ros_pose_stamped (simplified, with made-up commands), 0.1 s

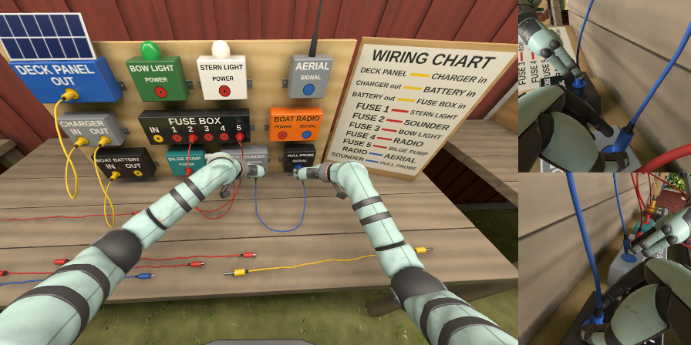R 654 -155 78, 81 5 -59, -6 100 -1, 11, tips 13 23 105, 13 56 105, 6 37 62. L 648 11 80, 72 3 -70, -4 100 1, 11, tips 13 -22 104, 13 -56 106, 5 -36 62. Base. Head 0 36. Camera 153 -1 561, 72 0 -70, 0 -100 0
right_pose: {position: {x: 0.6540, y: -0.1552, z: 0.0777}, orientation: {x: -0.031, y: 0.890, z: 0.010, w: 0.455}}
right_gripper: {position: 0.0111}
right_thumb: {thumb_x: 0.0127, thumb_y: 0.0229, thumb_z: 0.1048}
right_index: {index_x: 0.0127, index_y: 0.0564, index_z: 0.1054}
right_middle: {middle_x: 0.0055, middle_y: 0.0367, middle_z: 0.0618}
left_pose: {position: {x: 0.6476, y: 0.0111, z: 0.0801}, orientation: {x: -0.017, y: 0.921, z: 0.011, w: 0.389}}
left_gripper: {position: 0.0111}
left_thumb: {thumb_x: 0.0128, thumb_y: -0.0225, thumb_z: 0.1042}
left_index: {index_x: 0.0130, index_y: -0.0561, index_z: 0.1055}
left_middle: {middle_x: 0.0051, middle_y: -0.0363, middle_z: 0.0625}
base: {forward: 0.0000, left: 0.0000, turn_left: 0.000}
head: {pan: -0.002, tilt: 0.631}

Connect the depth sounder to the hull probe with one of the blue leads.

right_pose: {position: {x: 0.6491, y: -0.1556, z: 0.0765}, orientation: {x: -0.028, y: 0.862, z: 0.011, w: 0.506}}
right_gripper: {position: 0.0115}
right_thumb: {thumb_x: 0.0128, thumb_y: 0.0229, thumb_z: 0.1048}
right_index: {index_x: 0.0131, index_y: 0.0570, index_z: 0.1050}
right_middle: {middle_x: 0.0055, middle_y: 0.0369, middle_z: 0.0615}
left_pose: {position: {x: 0.6412, y: 0.0109, z: 0.0781}, orientation: {x: -0.016, y: 0.887, z: 0.014, w: 0.462}}
left_gripper: {position: 0.0116}
left_thumb: {thumb_x: 0.0127, thumb_y: -0.0217, thumb_z: 0.1048}
left_index: {index_x: 0.0130, index_y: -0.0559, index_z: 0.1052}
left_middle: {middle_x: 0.0050, middle_y: -0.0363, middle_z: 0.0626}
base: {forward: 0.0001, left: -0.0001, turn_left: 0.000}
head: {pan: -0.005, tilt: 0.628}
